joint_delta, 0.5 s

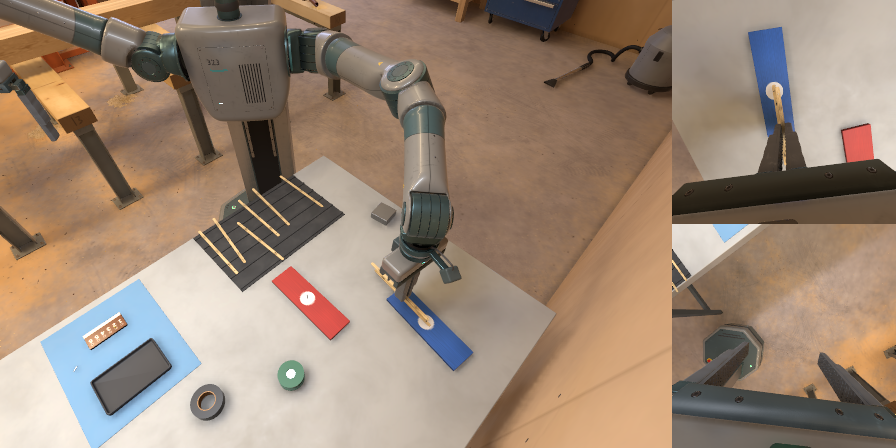R joints -4 119 22 113 -56 93 -149, 420 -458 1088, 0 0 -100, 0 -100 0, 128. L joints 105 29 -121 45 -63 84 44, 788 385 898, -1 -1 -100, 55 -84 0, 6. Torso joints 579. Base. Camera 1165 210 1608, -63 5 -77, 8 100 0

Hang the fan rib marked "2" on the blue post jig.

L490495500487496492492499 B500500500
